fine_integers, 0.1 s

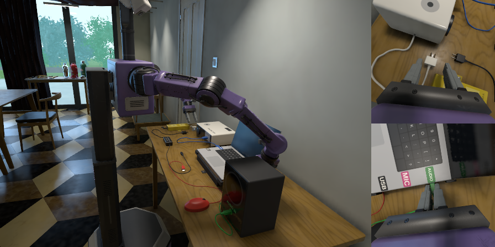R 509 -512 62, 6 36 -93, 99 -14 1, 11. L 575 292 78, 3 -61 -79, -100 -5 0, 54. Base. Camera -166 -1139 585, 41 86 -31, 91 -42 3
50910,-51239,6172,-21695,-18864,-4223,1060,57460,29155,7815,18995,-18014,6393,5368,0,0,0

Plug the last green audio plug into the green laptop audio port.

50947,-51040,6243,-21692,-18862,-4224,0,57533,29457,7636,18975,-17981,6411,5368,-1,0,4
